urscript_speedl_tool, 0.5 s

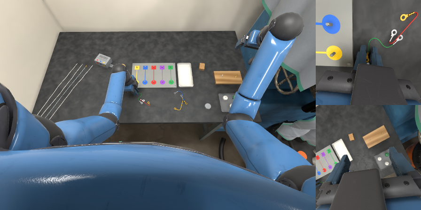R 391 497 480, 16 86 49, 95 0 -31, 94. L -140 867 471, 26 97 -3, -10 0 -99, 14. Camera 882, 0 92 40, 100 0 0

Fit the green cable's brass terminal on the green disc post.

speedl(in_tool([0.001, 0.000, -0.001, 0.00, 0.00, 0.00]), a=5) # right
rq_move(0) # right
speedl(in_tool([0.000, 0.002, 0.000, 0.01, 0.00, -0.01]), a=5) # left
rq_move(255) # left
